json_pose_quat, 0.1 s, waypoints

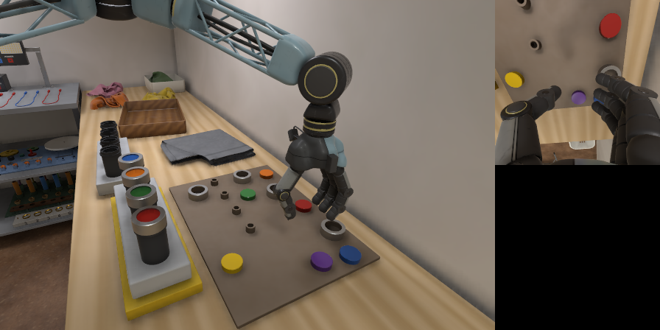R 392 -638 915, 0 -1 -100, 41 -91 0, 59, tips 0 -42 176, 30 40 178, 0 41 178, -30 41 178. Camera -123 -554 1279, 88 9 -46, 11 -99 2
{"arm": {"position": [0.392, -0.638, 0.915], "rotation": [0.003, 0.977, 0.212, -0.001], "gripper": 0.059, "thumb": [0.000, -0.042, 0.176], "index": [0.030, 0.040, 0.178], "middle": [0.000, 0.041, 0.178], "ring": [-0.030, 0.041, 0.178]}}

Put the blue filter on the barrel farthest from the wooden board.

{"arm": {"position": [0.361, -0.722, 0.875], "rotation": [0.001, 1.000, -0.027, 0.002], "middle": [0.000, 0.040, 0.178]}}
